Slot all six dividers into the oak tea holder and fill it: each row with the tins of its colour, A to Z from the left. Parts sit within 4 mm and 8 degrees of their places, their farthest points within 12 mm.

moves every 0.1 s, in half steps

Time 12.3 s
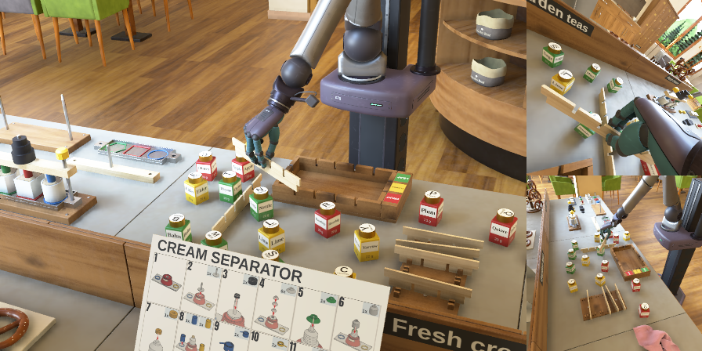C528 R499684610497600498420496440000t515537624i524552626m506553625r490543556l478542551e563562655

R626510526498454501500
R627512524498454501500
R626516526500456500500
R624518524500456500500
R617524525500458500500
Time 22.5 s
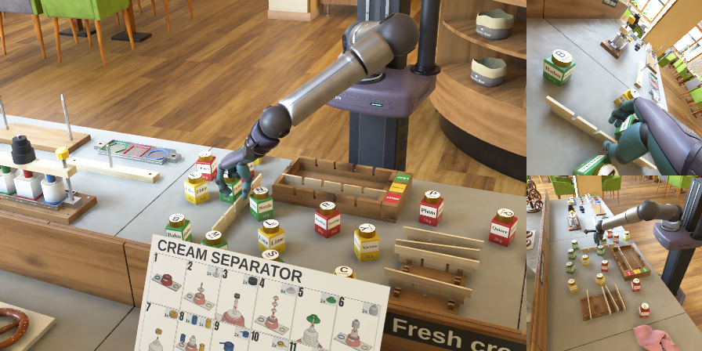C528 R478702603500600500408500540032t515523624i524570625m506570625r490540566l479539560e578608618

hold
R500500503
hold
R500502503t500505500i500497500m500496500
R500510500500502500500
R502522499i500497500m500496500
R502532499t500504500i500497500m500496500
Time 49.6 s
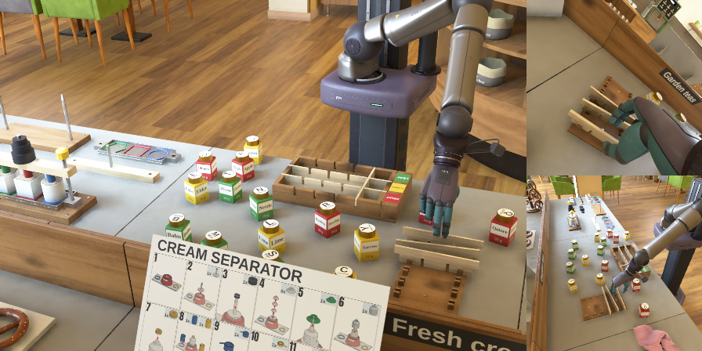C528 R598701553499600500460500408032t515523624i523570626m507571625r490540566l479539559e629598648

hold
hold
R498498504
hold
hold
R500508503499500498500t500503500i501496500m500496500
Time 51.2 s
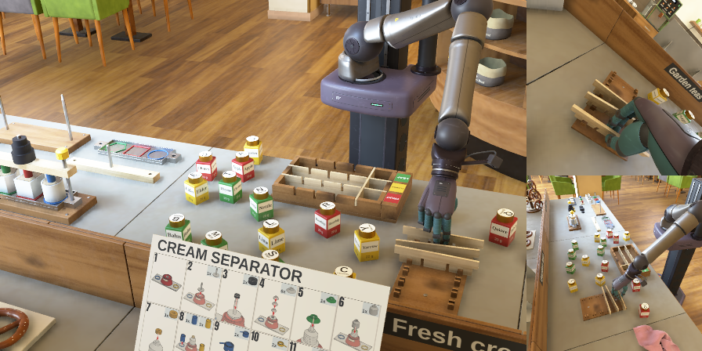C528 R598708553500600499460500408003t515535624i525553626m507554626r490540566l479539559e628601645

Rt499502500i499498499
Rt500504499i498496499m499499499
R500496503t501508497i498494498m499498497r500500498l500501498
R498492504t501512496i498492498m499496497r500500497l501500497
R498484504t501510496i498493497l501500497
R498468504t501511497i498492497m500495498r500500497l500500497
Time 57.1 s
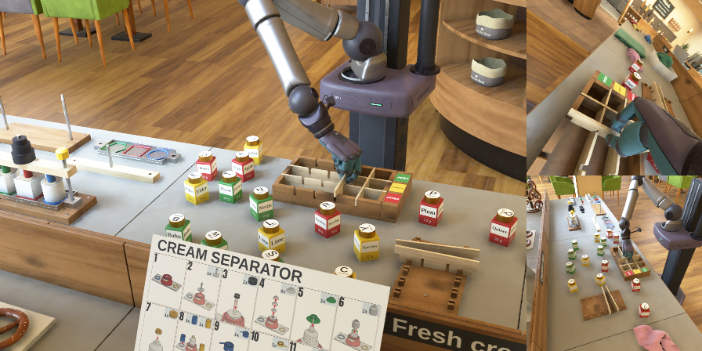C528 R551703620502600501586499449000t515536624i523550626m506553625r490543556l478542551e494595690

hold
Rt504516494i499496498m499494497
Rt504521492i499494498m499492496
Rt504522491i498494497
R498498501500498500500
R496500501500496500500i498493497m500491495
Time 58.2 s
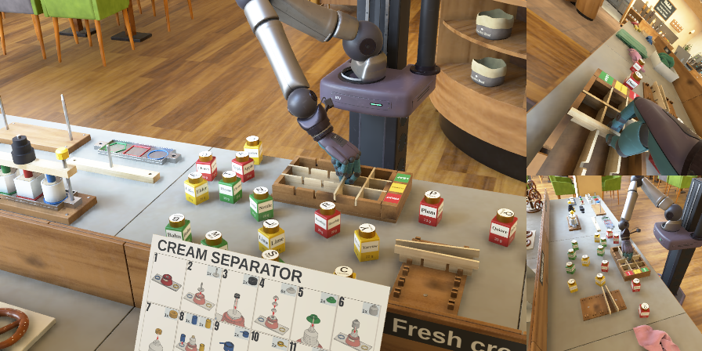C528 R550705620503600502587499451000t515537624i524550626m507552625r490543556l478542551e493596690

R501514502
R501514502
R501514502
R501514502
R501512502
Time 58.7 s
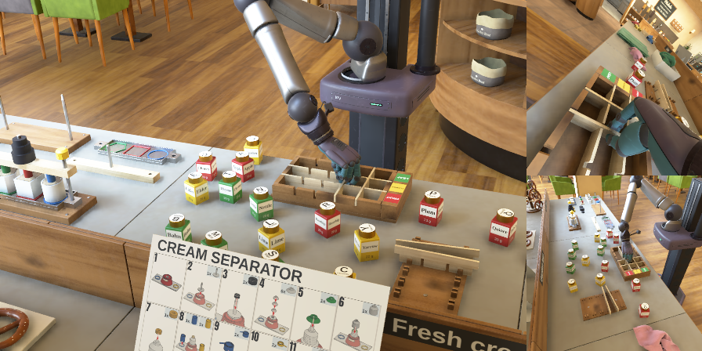C528 R551708620502600501587499450000t515537624i524550626m507552625r490543556l478542551e492598688

R501508502
R501498502
hold
hold
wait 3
Rt503515495i499496499m499494498
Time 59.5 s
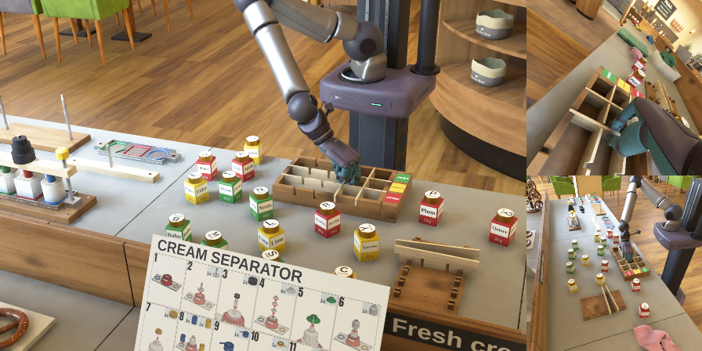C528 R551708620502600501587499451000t515536624i524550626m507552625r490543556l478542551e492598688

R500498500t501505499i500499500m500498499
R500496500t500499500i500501501m500501500
R501494502t500497500i500504501m500503500
R501494502t500495500i500506501m500506500
R501494502t500489500i501517500m500512500r500500503l500500503
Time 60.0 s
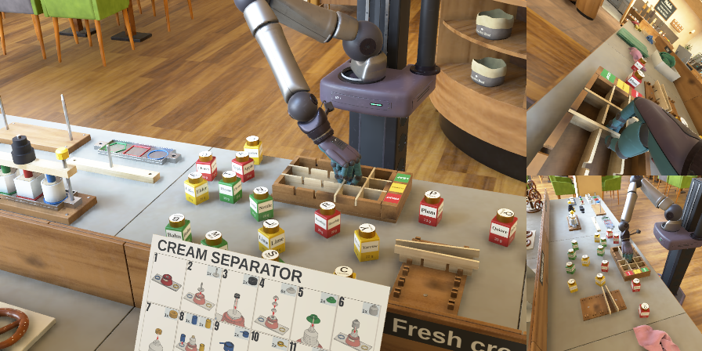C528 R551707620502600501587499451006t515533624i524552626m507556625r490543556l478542551e492598688

R501494502t500493500i500516500m500510500r500498506l500499504
R501492502t500498500i500509498r500499503l501498506
R501486502t500502500m499501500r500498505
R501476502i500499499r500499504l500500502
R505464493500504500500r500498503l500500502
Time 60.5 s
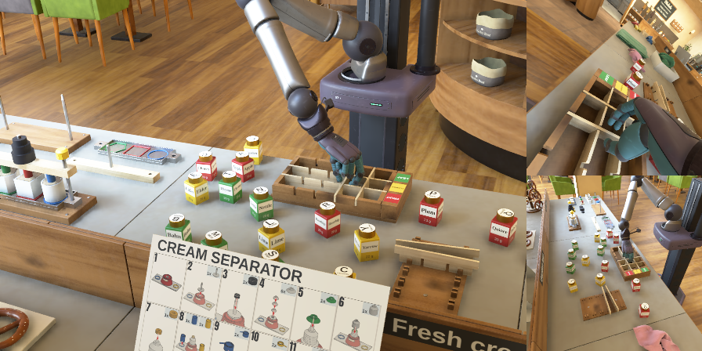C528 R551705620502600501587499451023t515528624i524566625m506565625r490540564l478540558e493596689

R510454481500510500500r500500502
R521452458500520500500
R533456434498532501500
R540464418500540503500r500500501l501499501
R543472409500546503500
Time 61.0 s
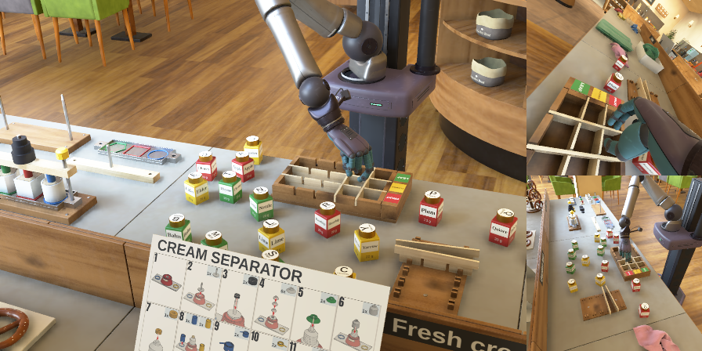C528 R556695608502600501575500434022t515528624i524565625m506565625r490540566l479539560e500586683

R543478407500548500500
R545482405498548501500
R545484405498546501500
R546486407498546501500
R545488408498548501500
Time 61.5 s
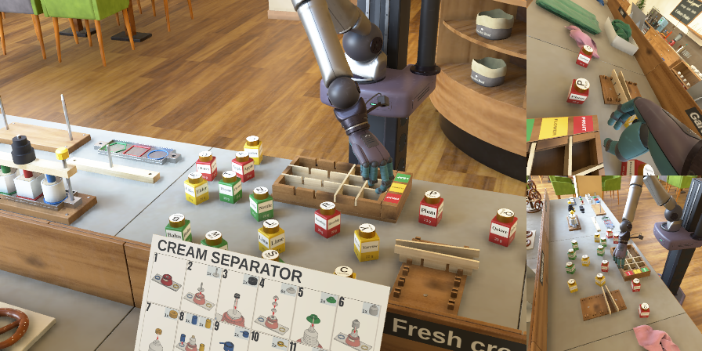C528 R566692587502600501547500412022t515528624i524565625m506565625r490540566l479539560e522574662

R543490407498548501500
R543490407498546501500
R543490409498546501500
R543494412500544503500
R543494412500544503500
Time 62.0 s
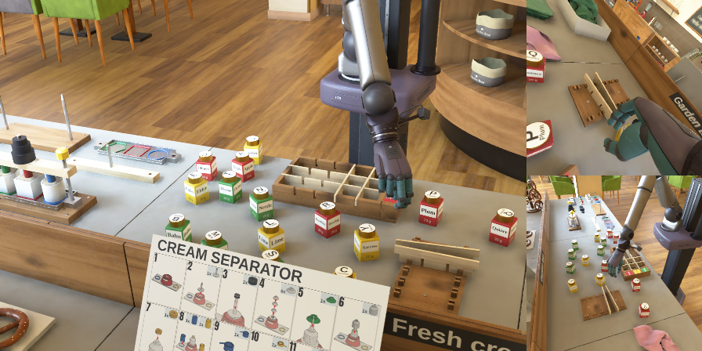C528 R574691568502600501516501401022t515528624i524565625m506565625r490540566l479539560e555568647

R543498409500546503500
R542502408500546503500
R543506407500546503500
R543512407498546504500
R543522412498544504500
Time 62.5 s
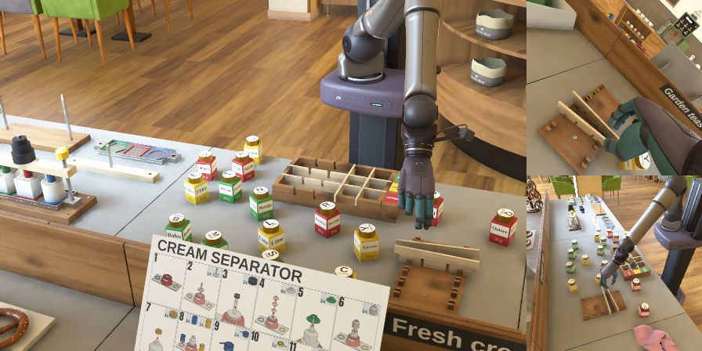C528 R585692545501600500478501403022t515528624i524565625m506565625r490540566l479539560e595579639

R540534421498540504500
R530544443500530503500
R518548466498520501500
R505536488
R500520497
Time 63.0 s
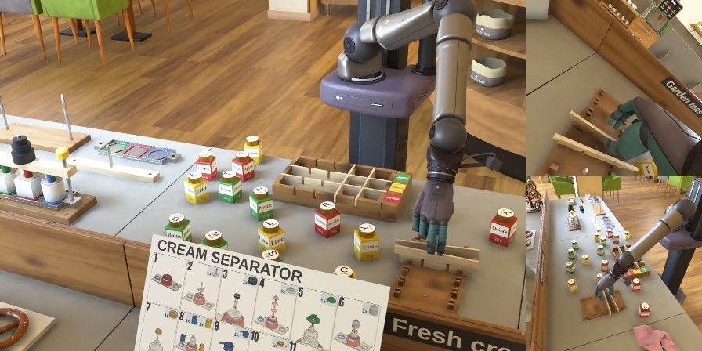C528 R590700534500600500461500408022t515528624i524565625m506565625r490540566l479539560e615600634

hold
hold
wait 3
R498498504
R497496505
hold
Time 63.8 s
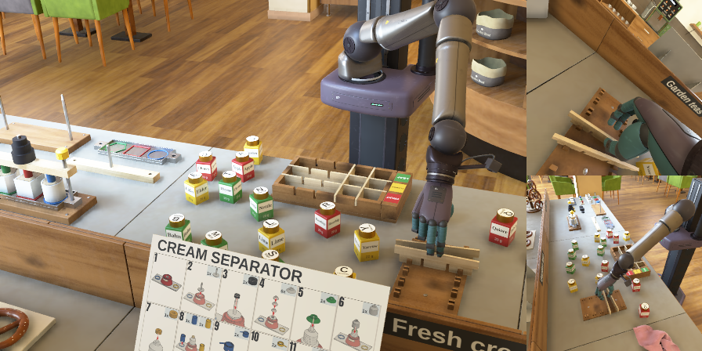C528 R590701535500600500461499408022t515528624i524565625m506565625r490540566l479539560e615601634

hold
hold
R498512501502502499500
R497524500
R497534500
R497530500
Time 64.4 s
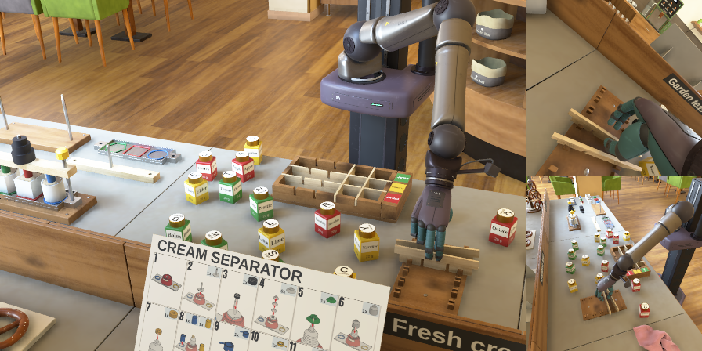C528 R589704534500600500460500408022t515528624i524565625m506565625r490540566l479539560e614603632

R498524501
R500518503
R500512503
R500508503
hold
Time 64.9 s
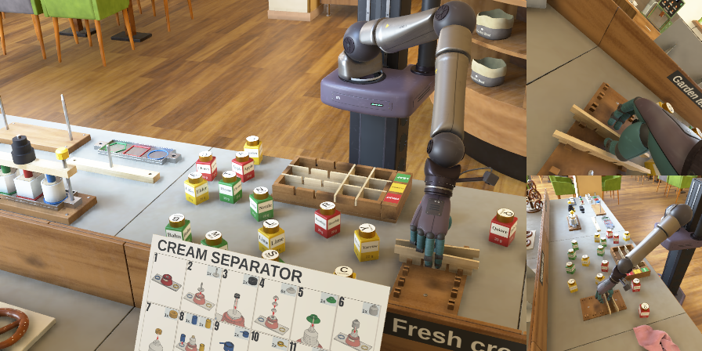C528 R589708534500600500460500408022t515528624i524565625m506565625r490540566l479539560e614605631

hold
hold
R500498506t500504500i500496500m500495500
hold
R501498507t500504500i500496500m500495500
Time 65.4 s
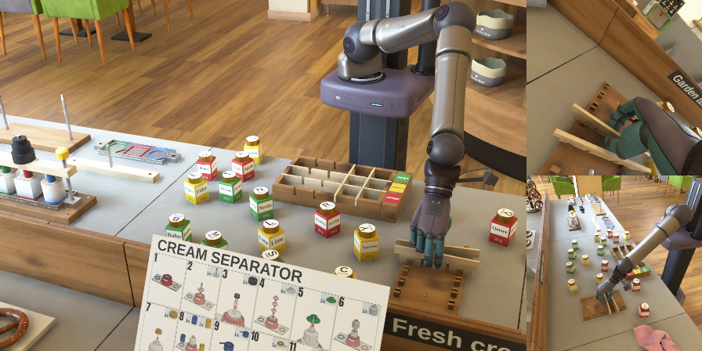C528 R589709535500600500460500408014t515532624i524562625m506561625r490540566l479539560e615605631

Rt500504500i500496500m500495500
R500498506t500504500i500496500m500495500
Rt499504500i500495500m500495500
Rt499504500i500495500m500495500
Rt500504500i500495500m500495500
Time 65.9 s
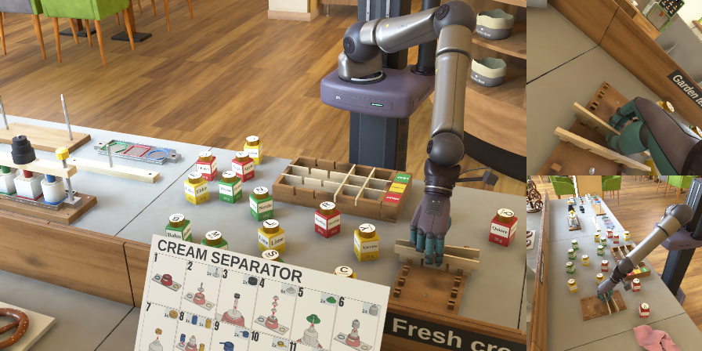C528 R590709535500600500460500408003t515537625i524555625m506554626r490540566l479539560e615605631

Rt500499500i500495500m500500499
R500496503t500503499i499499500m500498499
R500492503t501509497i499498499m500496498r500500498l500501498
R500484503t501513496i498497498m500494498r500500497l501500497
R500466503i499495498m499494497r500500497l501500497
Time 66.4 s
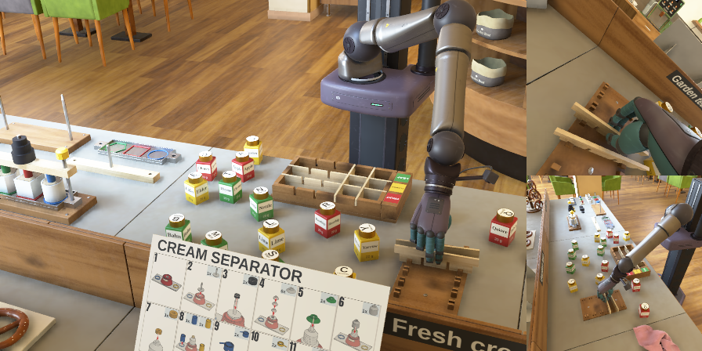C528 R589707535500600500460500408001t515538624i523554625m507554626r490540564l479539558e615604632

R498446504t501512496m499493497r500500497l501500497
R493422514498494501500r500500497
R487408527500488500500r500500497l500500498
R471410549500478500500r500500497l500500498
R461422568499468498500
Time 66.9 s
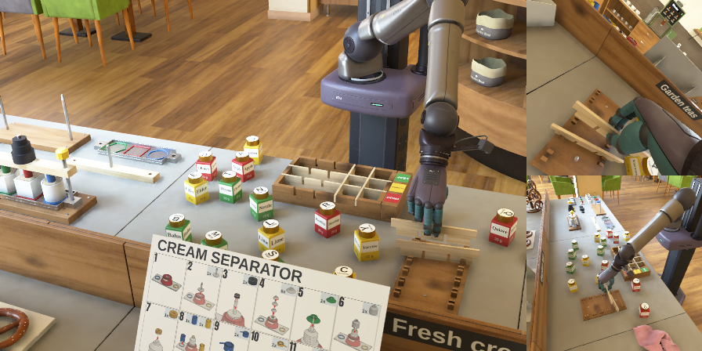C528 R587691540500600500468500405001t515538624i524554626m506553626r490540560l479539554e610590637

R450442583499460498500r500501497l500501498
R450458589497456500500
R451472590498456501500
R453480589497456500500r500501499l500501499
R454484585499458498500
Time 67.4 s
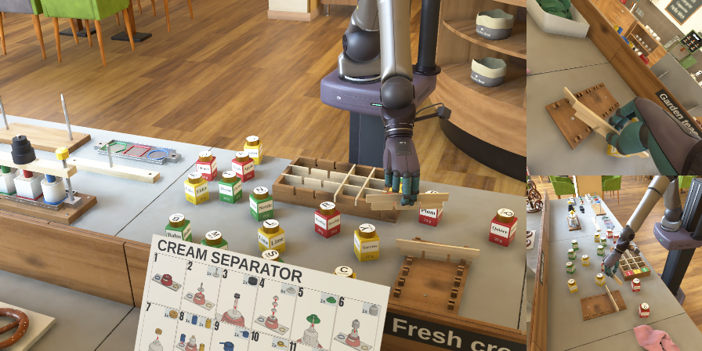C528 R577684557500600499497499400001t515538624i524554626m506553626r490541557l478541552e577568646

R456488581499460498500
R458492576499462498500r499501499l500501499
R459496578499462498500
R455498579499462498500
R452498585499458498500e360518571
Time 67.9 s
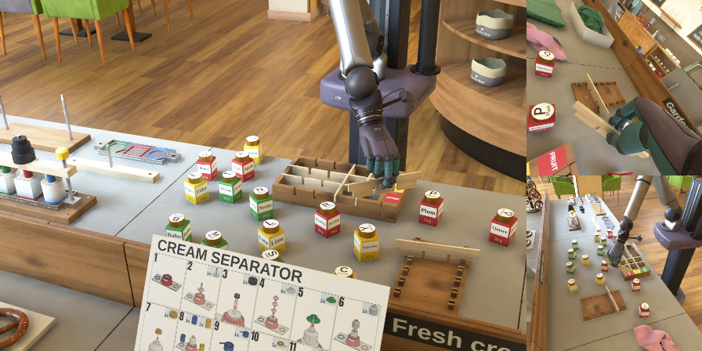C528 R567682574500600497526497404001t515538624i524554626m506553626r490542556l478542551e543565658

R448498590499456498500e365526580
R448498593499454498500
R447500594499454498500
R445504595499454498500
R445506595499454498500
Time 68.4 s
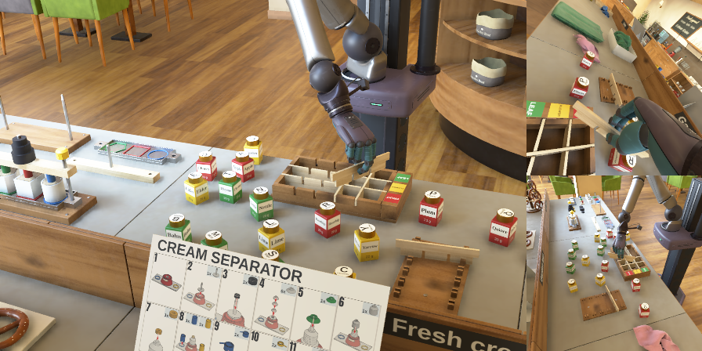C528 R555683596502600496560496420001t515538624i524554626m506553626r490542556l478542551e517571677

R445508595499454498500
R447510594499454498500
R447516594499454498500
R448522593499454498500
R451532587500456500500
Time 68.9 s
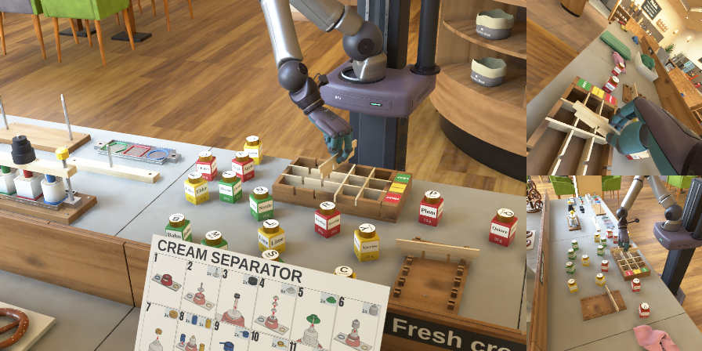C528 R543686617504600495584494446000t515538624i524554626m506553626r490542556l478542551e503580697

R456540578500462500500
R468546557500472500500
R481546536500484500500
R493534517
R498518507501496502500
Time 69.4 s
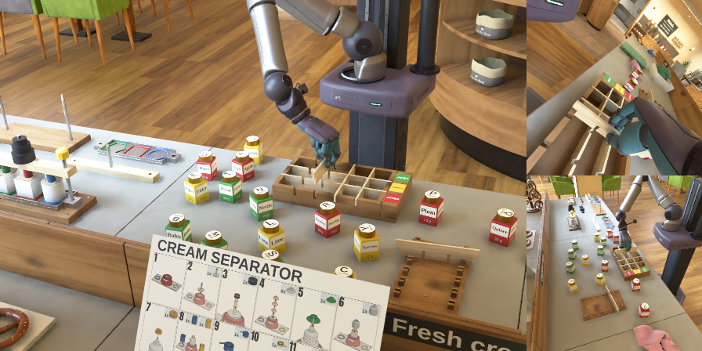C528 R538694626505600495592494460000t515538624i524554626m506553626r490542556l478542551e497589703

hold
hold
Rt500511497i499494498r500501500
hold
hold
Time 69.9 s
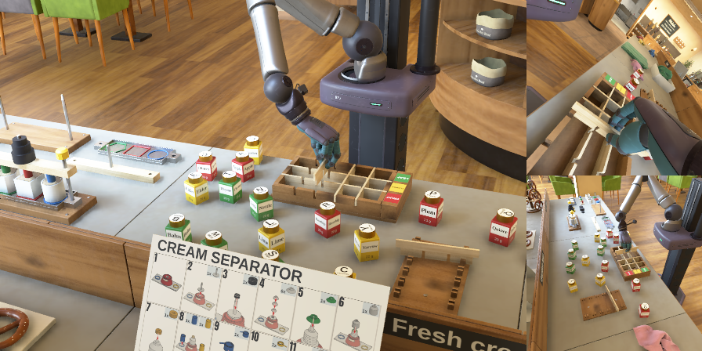C528 R538695626504600496592494461001t515538625i524554626m506553626r490542556l478542551e497589703

R503498500
hold
hold
R503500500
hold
hold
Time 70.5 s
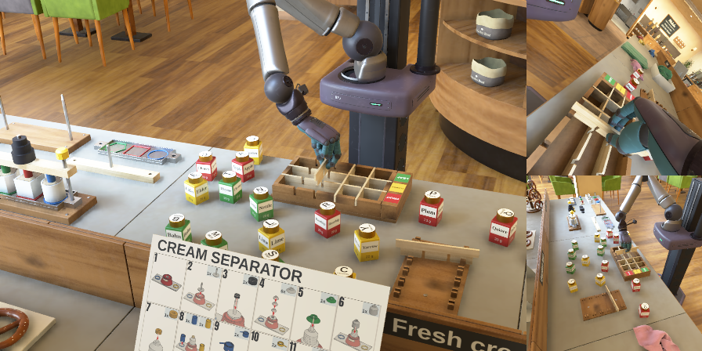C528 R538695626504600496592494461000t515538625i524554626m506554626r490543556l478542551e497589702

hold
R501502502500502500500
R500506500498502501500
R500516500
R501522502
R501528502
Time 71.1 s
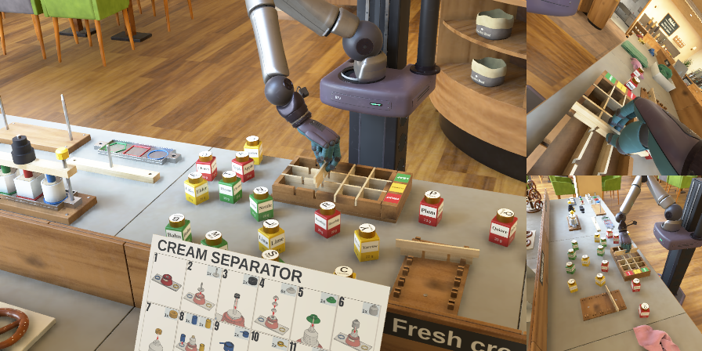C528 R538697626504600495592495461000t515538625i524554626m506554626r490543556l478542551e496590701

R501528502
R501524502
R501520502
R501516502
R501512502
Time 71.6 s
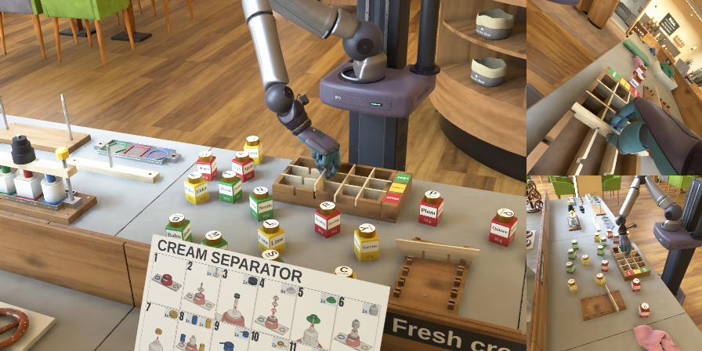C528 R538703626504600495592495460000t515538625i524553625m506553626r490543556l478542551e494594699

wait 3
R501500502
hold
Rt502514495i498494497m499492496
Rt502519492i497492496m499490494
Rt503520492
R500498500i498491496
R499498498
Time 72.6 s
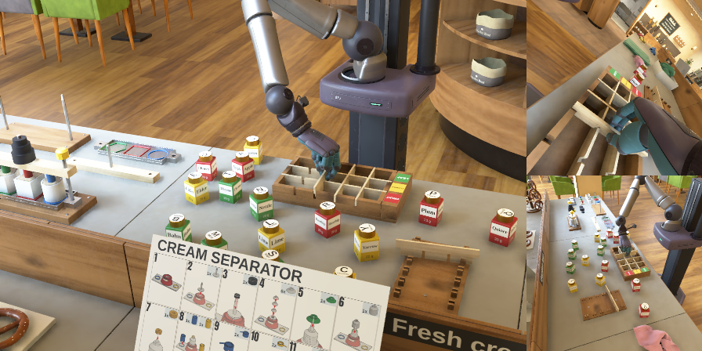C528 R538704626504600495592495461000t515539624i523553625m506553625r490543556l478542551e493594699

R499502498
R499504498
R500508500
R500512500
R501516502
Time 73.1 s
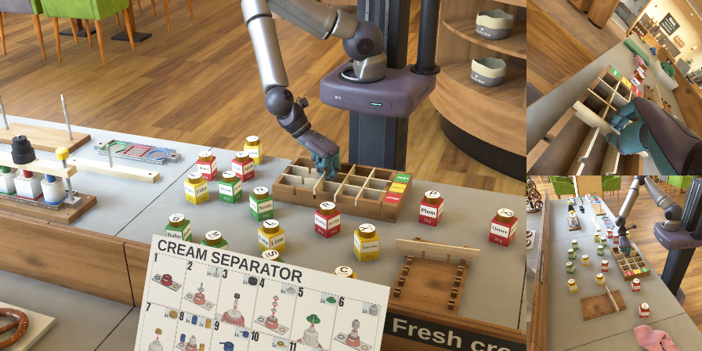C528 R538705626504600495592495461000t515539624i523554625m506553625r490543556l478542551e493595699

R501516502
R501516502
R501514502
R501514502
R501512502t501519492
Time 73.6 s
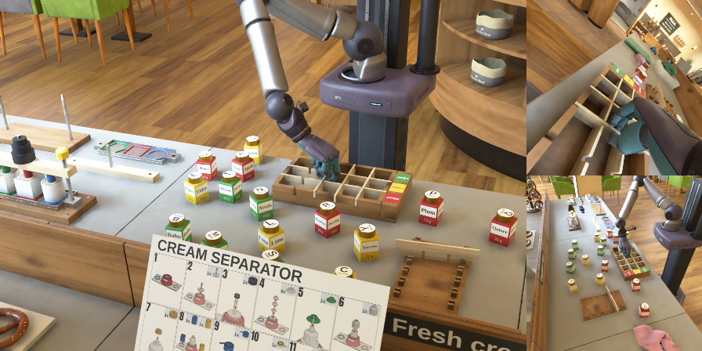C528 R538708626504600495592495461000t515539624i523554625m506553625r490543556l478542551e492598698

hold
R501498502
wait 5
Rt501517494i498492497m500491496
R500498500t501508498i499496499m500496499
R500496500t500499500i500501500m499500500
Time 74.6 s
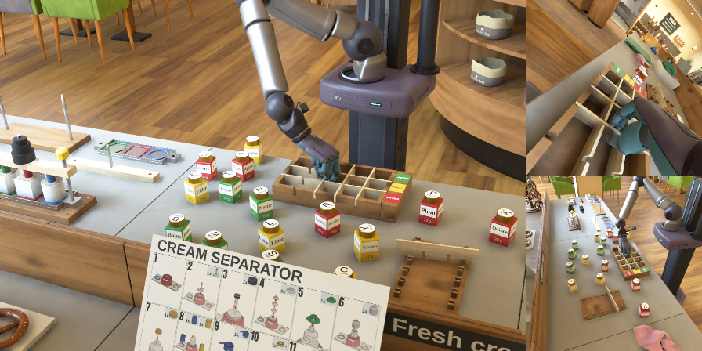C528 R538708626504600495592495461001t515538624i523554625m506554626r490543556l478542551e492598698

R501494502t500498500i500502500m499502500
R501494502t500496499i500504499m500504499
R501494502t500487500i501514500m500514499r500498502l500499501
R501494502t500487500i500514500m500515499r500499504l501498505
R501492502m500511500l500499503
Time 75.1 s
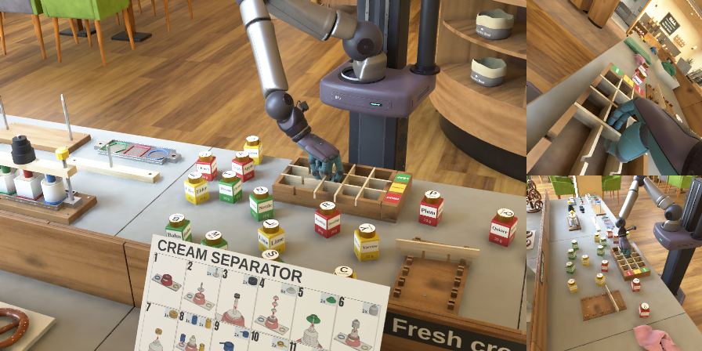C528 R538707626504600495592495460028t515525624i524568625m506569625r490541559l478540554e492597698

R501484502r500499506l501499505
R503476500l501499504
R506460495500504500500r500499505
R512450487500508500500r500500502l500500502
R527444464500520500500r500500502
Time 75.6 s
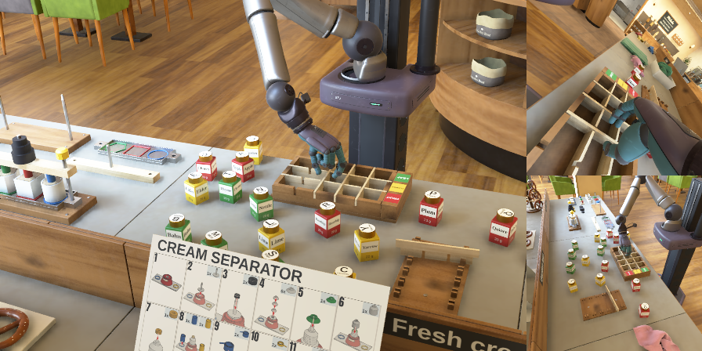C528 R539700624504600495590495458032t515523624i523570625m506571625r490540565l478539559e494592699

R541448440501530502500r500500501l500500501
R555456420503540500500
R560468413503544500500
R562478409502546499500
R562484409500546500500
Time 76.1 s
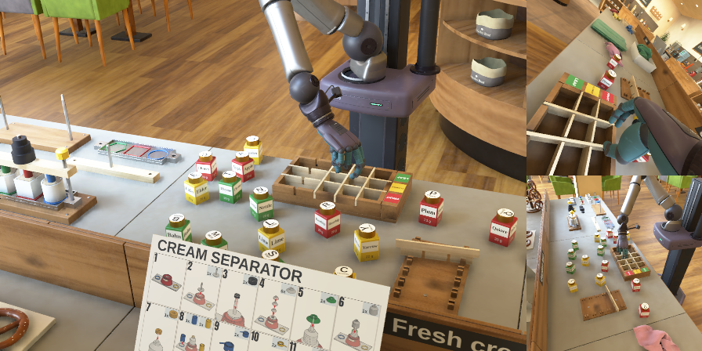C528 R550692607502600497573496432033t515523624i523570625m506571625r490540566l478539559e503582687

R563490408500548500500
R563492408500548500500
R563494408500548500500
R562496409500546500500
R562498409501546502500
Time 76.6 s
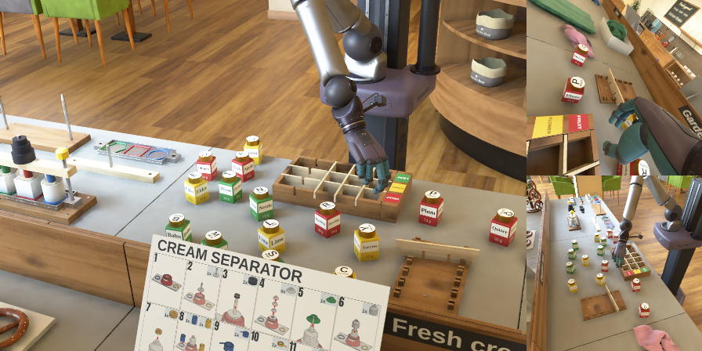C528 R564691586502600498545497411033t515523624i523570625m506571625r490540566l478539559e521573664

R560500411501546502500
R559500412501546502500
R558500418500544500500
R554502422500540500500
R550502427500538503500
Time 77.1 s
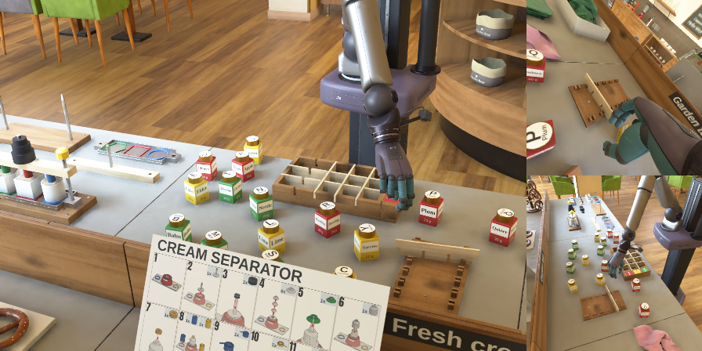C528 R576692567501600499512499401033t515523624i523570625m506571625r490540566l478539559e554569646

R549506431501536502500
R549506431501536502500
R547510432501534502500
R547514430500536503500
R549520428500536503500
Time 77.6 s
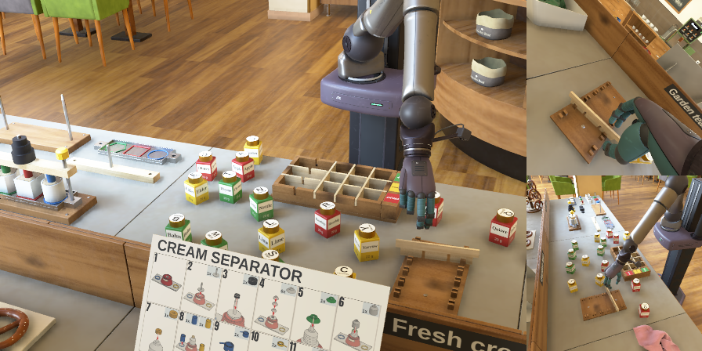C528 R586695551501600500484500401033t515523624i523570625m506571625r490540566l478539559e595578640

R546526437498532501500
R534532454498522501500
R519530476498514501500
hold
hold
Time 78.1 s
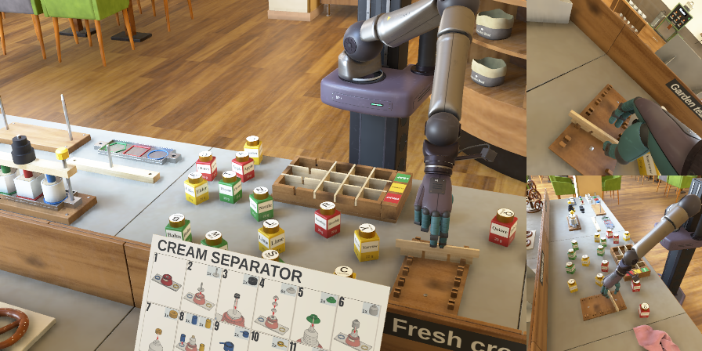C528 R593700543500600500471500404033t515523624i523570625m506571625r490540566l478539559e618596639

hold
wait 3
R497498503
R495498504
hold
hold
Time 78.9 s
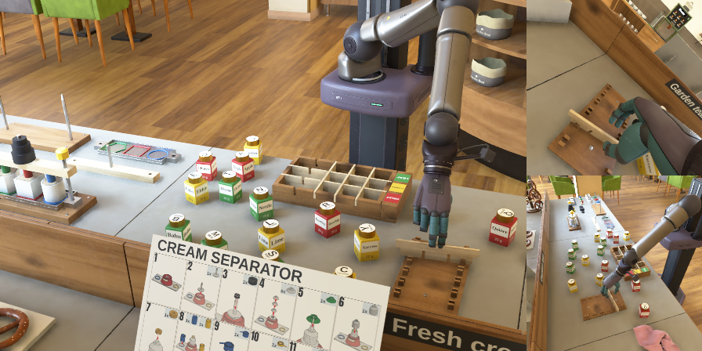C528 R592700543500600500471500404033t515523624i523570625m506571625r490540566l478539559e618596639

hold
R501512502t500505500i500497500m500496500
R501526502500502500500
R501536502i500497500m500496500
R500536503t500504500i500497500m500496500
R500528503i500497500m500496500
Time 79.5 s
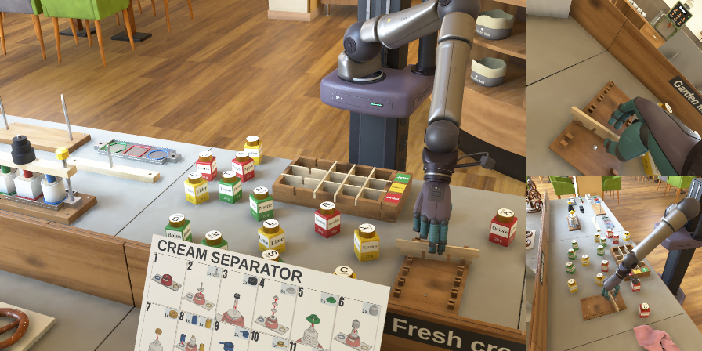C528 R592706543500600500470500405023t515528624i523566625m506566625r490540566l478539559e618599637

R500518503t500504500i500497500m500496500
R500508503t500504500i500497500m500496500
R500504503i500497500m500496500
Rt500504500i500497500m500496500
Rt500504500i500497500m500496500
